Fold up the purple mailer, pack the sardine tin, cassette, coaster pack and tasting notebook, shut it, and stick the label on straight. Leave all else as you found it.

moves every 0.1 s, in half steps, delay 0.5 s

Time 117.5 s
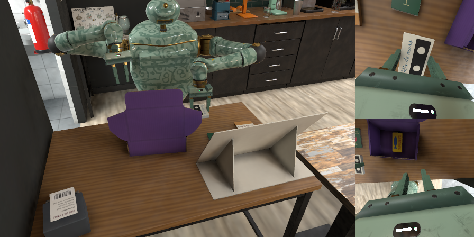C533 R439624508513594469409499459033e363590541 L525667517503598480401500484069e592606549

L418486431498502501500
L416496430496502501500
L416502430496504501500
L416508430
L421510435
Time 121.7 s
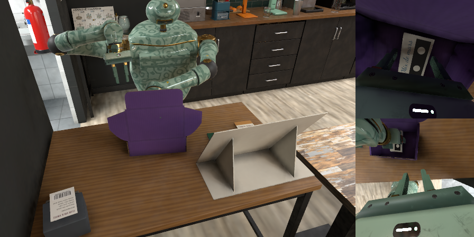C533 R439624508513594469409499459033e363590541 L477677474502598479401500488086e534617528

L564462518500526500507
L582480522500532500500
L590488525500534500505
L592492527502536499500
L594494526502538499504
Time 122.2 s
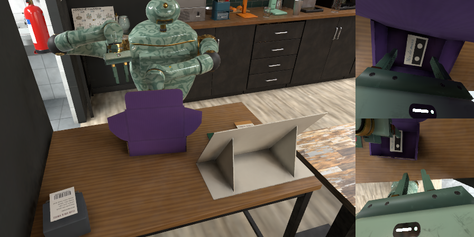C533 R439624508513594469409499459033e363590541 L479657475501598479400500493090e536607528

L594494526502538499500
L592496527502536499505
L592496527500536500500
L592500527500536500500
L592506527502538499500
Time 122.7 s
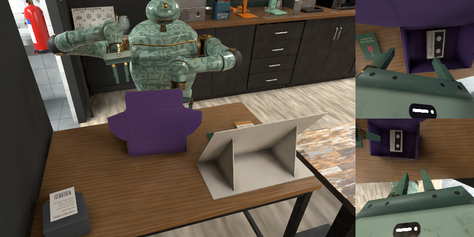C533 R439624508513594469409499459033e363591541 L501652481495598479403500522104e561606531

L592510527501538497500
L592514527501536497500
L593518528502536499500
L593522528500536500500
L593526528500536500500
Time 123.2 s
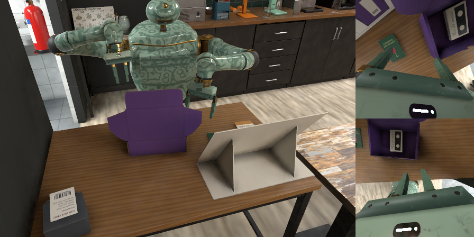C533 R439624508513594469409499459033e363591541 L525651488488598482415500553108e584611542

L592528527502536499500
L592526527502536499500
L592526527500536500500
L593526528499536498500
L593526528499536498500
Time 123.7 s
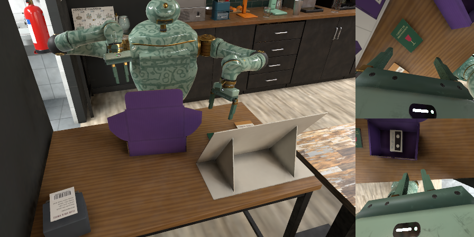C533 R439624508513594469409499459033e363591541 L549656495483598487438500579108e600617557

L586526527500534500500
L555516517500522500500
hold
L500498500
L498498501
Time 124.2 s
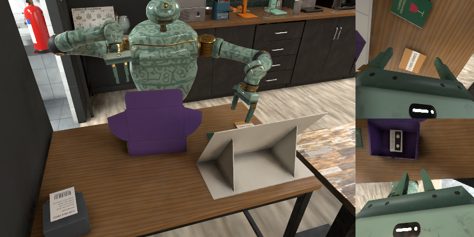C533 R439624508513594469409499459033e363591541 L573663502480598493467500594108e609622571

hold
hold
hold
hold
hold
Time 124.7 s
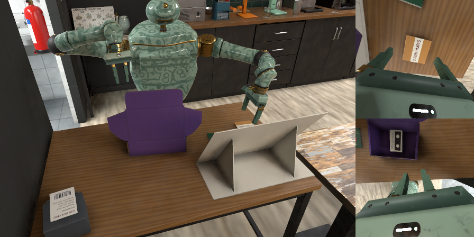C533 R439624508513594469409499459033e363591541 L583666504479598496480500598108e611623576

L498498501
hold
L498500501
L498500501
hold
L496518506500502500500
L490554512
L490574514
L493568509
L498548505
L499528503
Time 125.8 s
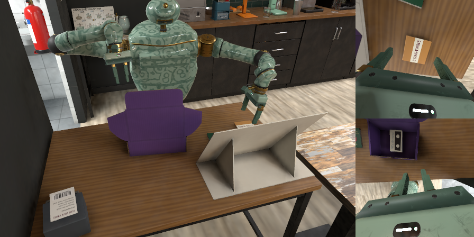C533 R439624508513594469409499459033e363591541 L582666504479598496480500598108e611623576

L500516500
L500510500
L501510502
L501510502
L501508502
